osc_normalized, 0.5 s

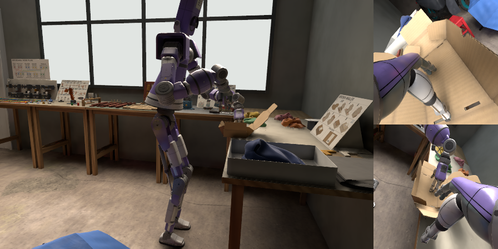R 324 -208 985, 5 -2 -100, 32 95 -1, 92, tips 15 -6 125, 24 101 126, 6 100 125, -10 40 66. L 406 41 816, 11 -1 -99, -6 100 -1, 96, tips 15 10 124, 24 -103 125, 6 -103 125, -10 -40 66. Base. Camera 415 -1579 1165, -21 96 -20, 98 22 2

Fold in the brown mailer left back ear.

[0.369, 0.570, -0.029, -0.011, -0.054, 0.286, -0.91, 0.000, 0.000, 0.000, 0.000, 0.000, 0.000, 0.000, 0.000, 0.000, 0.000, 0.000, 0.000, -0.006, 0.132, 0.183, 0.023, 0.010, 0.015, -1.00, 0.000, 0.000, 0.000, 0.000, 0.000, 0.000, 0.000, 0.000, 0.000, 0.000, 0.000, 0.000, 0.000, 0.000, 0.000]
